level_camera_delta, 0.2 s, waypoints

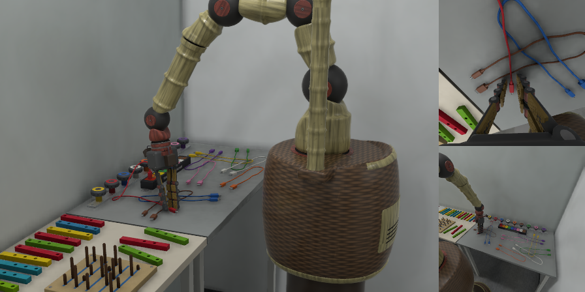R -163 711 1788, 12 98 -13, 71 0 70, 22. Base. Camera 734, 0 28 96, 100 0 0

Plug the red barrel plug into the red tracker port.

R501502500500500500478 B500500500
